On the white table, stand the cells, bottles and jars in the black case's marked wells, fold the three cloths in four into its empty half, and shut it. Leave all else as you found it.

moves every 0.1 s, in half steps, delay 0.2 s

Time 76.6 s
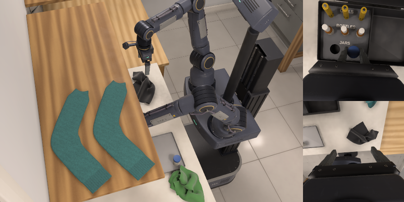C556 R498798511500600500468500595110e556740564 L475853421461591487468500595035e561753431

L503510499
L503508499
L502508501
L502510501
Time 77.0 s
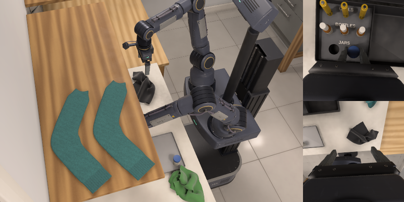C556 R498798511500600500468500595110e556740564 L475856420461591487468500595035e560754431

L502508501
L502504501
L502498501
hold
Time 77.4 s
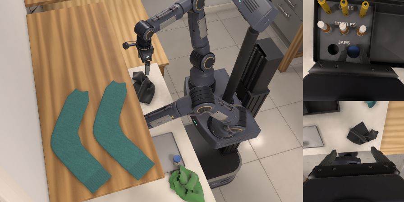C556 R498798511500600500468500595110e556740564 L475857421461591487468500595035e559755431

hold
hold
hold
hold
L503498499500500500511
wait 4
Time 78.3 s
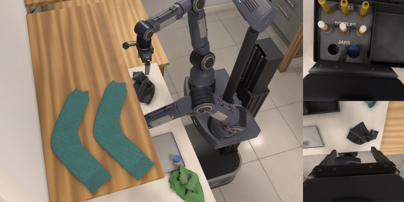C556 R498798511500600500468500595110e556740564 L475857420461591487468500595046e559755431

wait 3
L502486501
L502470501
L502454501
L508446501
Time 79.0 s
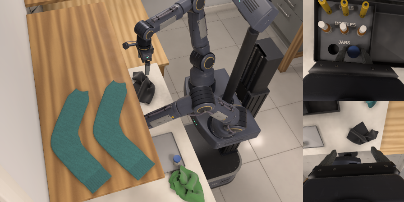C556 R498798511500600500468500595110e556740564 L475856420461591487468500595046e561754431

L533454496
L560470491
L578486486
L587496487
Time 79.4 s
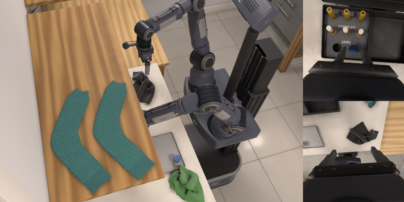C556 R498799511500600500468500595110e556740564 L480846420461591487468500595046e570748429

L593500487
L593498487
L591498486
L594500485
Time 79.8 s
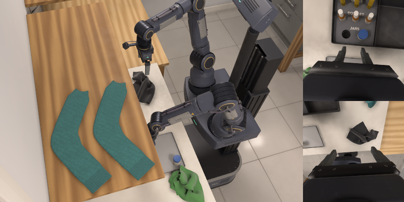C556 R498798511500600500468500595110e556740564 L498845417461591487468500595046e584742427

L591500486
L591498486501500498503
L591498486
L589500486
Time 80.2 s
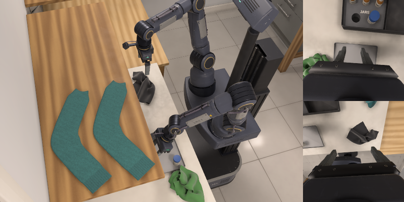C556 R498798511500600500468500595110e556740564 L518845414461591487468500595046e601739425

L584504488
L573510491
L551524494
L527536496
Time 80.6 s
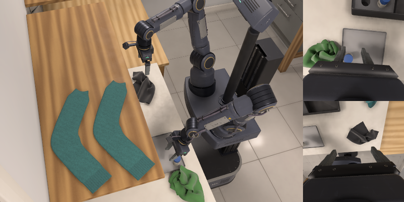C556 R498798511500600500468500595110e556740564 L536846411461591488469500595049e618739422

L511542499
L504540501
L502530501
L502520501
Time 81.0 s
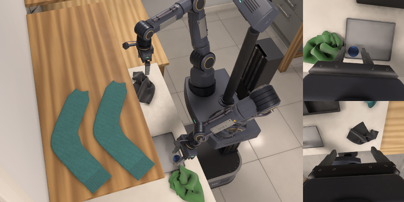C556 R498798511500600500468500595110e556740564 L541854410462592488468500595049e611739423

L502510501
hold
hold
hold
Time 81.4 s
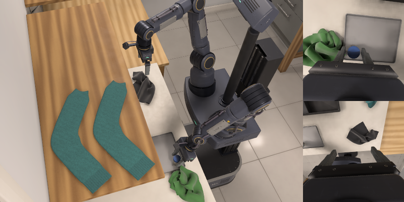C556 R498798511500600500468500595110e556740564 L541858410462592488468500595049e607739423

L502498501499500502460
L502498501499500502460
L502498501500500500460
L502498501500500500460
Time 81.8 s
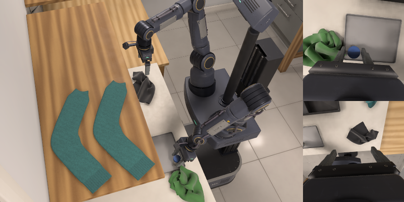C556 R498798511500600500468500595110e556740564 L541858410461591487468500595044e607739423

L500500500500500500490
L501500503500500500490
L502498501500500500490
hold
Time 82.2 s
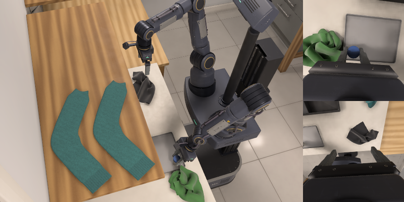C556 R498798511500600500468500595110e556740564 L541858410461591487468500595035e607739423

hold
hold
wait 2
L501488503
L501472503
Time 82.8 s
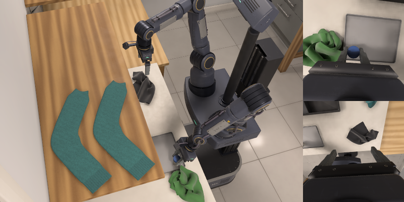C556 R498798511500600500468500595110e556740564 L541858410461591487468500595035e607739423

L502456501
L500448500
L487444500
L471450499
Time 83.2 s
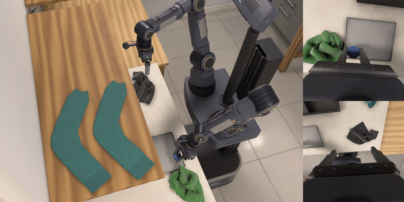C556 R498798511500600500468500595110e556740564 L541849410461591487468500595035e618739422

L449468495
L429488493
L420498494
L418498493
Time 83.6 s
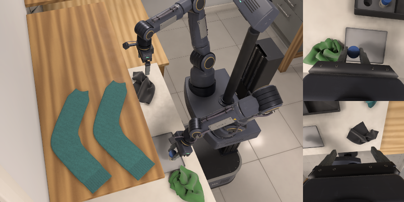C556 R498798511500600500468500595110e556740564 L530842409462592488469500595035e613739423

L420498492
L418500492
L418500493
L418498493
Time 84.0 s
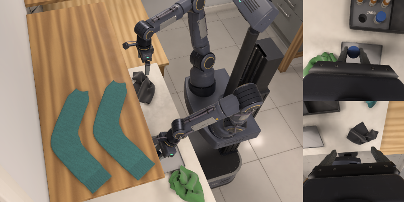C556 R498798511500600500468500595110e556740564 L512842407462592488468500595035e596740424

L416498493
L418498492
L420500492
L424502493
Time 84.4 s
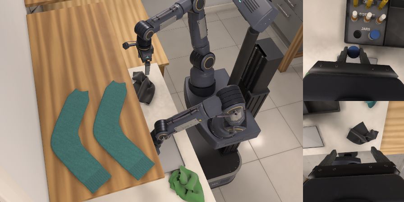C556 R498798511500600500468500595110e556740564 L494843406462592488469500595035e580744424

L441512495
L463522498
L484526499
L496524499
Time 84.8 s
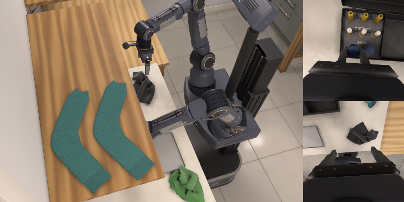C556 R498799511500600500468500595110e556740564 L481845405462592487468500595035e569750423

L503514499
hold
hold
hold
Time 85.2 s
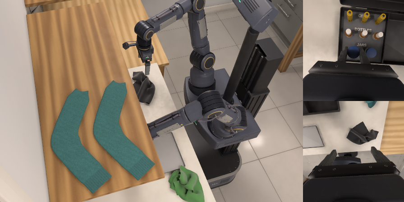C556 R498798511500600500468500595110e556740564 L480849404461591487468500595035e567752423

L502500501
L502504501
L502508501
L503510499
L503510499
L502510501
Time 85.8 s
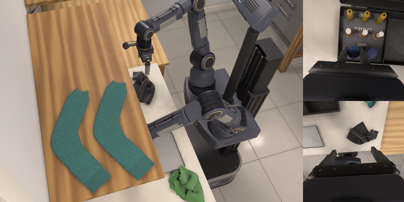C556 R498798511500600500468500595110e556740564 L480851404461591487468500595035e566752423

L502510501
L502508501
L502508501
L502508501
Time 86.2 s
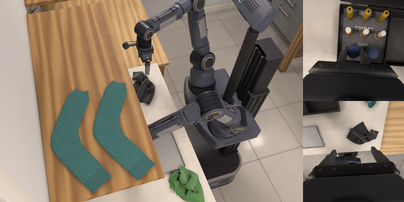C556 R498798511500600500468500595110e556740564 L480853404461591487468500595035e565753423

L502510501
L502510501
L502510501
L502508501
